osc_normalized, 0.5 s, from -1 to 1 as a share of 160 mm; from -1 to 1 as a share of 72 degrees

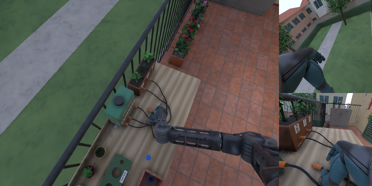R 413 -179 26, 40 27 -87, 55 -84 0, 16, tips 17 25 107, 17 68 108, 6 44 74, -10 40 66. L 536 341 717, 0 0 -100, -100 0 0, 96, tips 15 12 123, 21 -106 124, 4 -106 125, -13 -107 122. Base. Head -19 66. Camera 216 -20 850, 39 -13 -91, -32 -95 0

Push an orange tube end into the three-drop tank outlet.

[0.111, 0.051, -0.164, 0.001, 0.000, -0.048, 0.69, -0.001, 0.006, 0.000, 0.000, 0.000, 0.000, 0.000, 0.000, 0.000, 0.000, 0.000, 0.000, 0.000, 0.000, 0.000, 0.000, 0.000, 0.000, -1.00, 0.000, 0.000, 0.000, 0.000, 0.000, 0.000, 0.000, 0.000, 0.000, 0.000, 0.000, 0.000, 0.000, 0.000, 0.000, 0.000, 0.000]
